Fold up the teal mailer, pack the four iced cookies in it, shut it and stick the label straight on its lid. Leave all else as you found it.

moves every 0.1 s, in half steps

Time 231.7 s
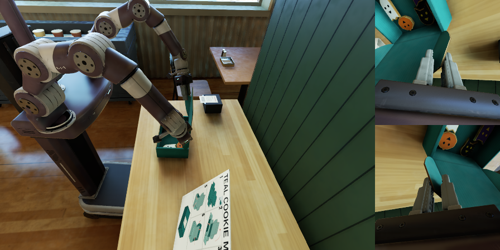C544 R502643385523587545448472581018e440545367 L502645459520587455556528578019e447541479

R469498520513544514491 L470498481488456514500
R472498523512538512497 L472498479488462512500
R474500525516534511500 L471500475486466511497
R481500520519522507500 L480498477483478507506
hold
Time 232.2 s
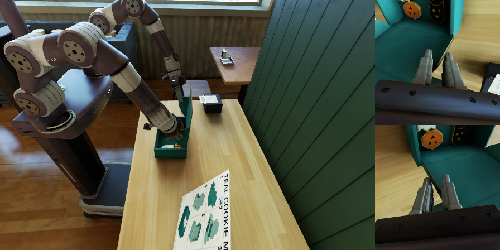C544 R496643390529585544478461589019e435541370 L496645454527585455526539588021e443537476

R494500503507502503500
hold
R498500500504500501508 L500500500494498501500
hold
hold
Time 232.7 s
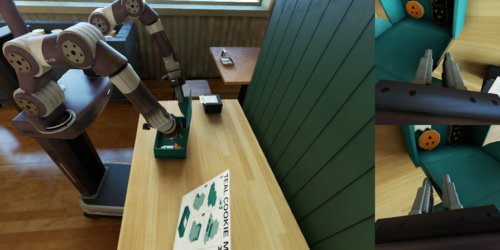C544 R495643391530583547480458588020e435541369 L495645453527584453525541588022e443537477

R498498500500500500500 L498498500500500500500
hold
hold
hold
hold
R492500512514502502500 L490498490480496501500
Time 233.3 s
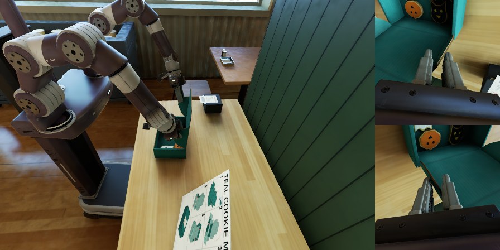C544 R495643391530583546480458589020e434541369 L495645453527584454525540588021e443537476

R484502523527504501500 L482498481466494502500
R476504527522502496500 L478502478473496497500
R472510525510500490500 L472508479486498492500
R463518521503500485500 L465518484494498489500
R456528518503498485500 L457528489496500487500
